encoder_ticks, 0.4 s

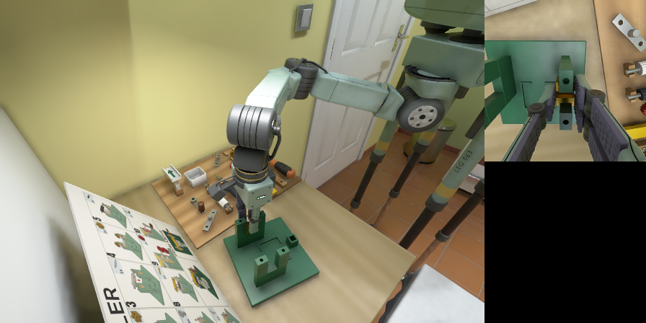R joints 28 103 -87 83 -78 95 49, 785 143 97, 0 0 -100, 12 -99 0, 21. Torso joints 587. Base. Camera 895 455 532, -22 -75 -62, -96 29 -1
2364,3216,1059,2987,1160,3125,2602,21,587,0,0,2048

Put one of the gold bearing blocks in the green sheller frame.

2367,3208,1052,2993,1153,3117,2603,0,587,0,0,2048
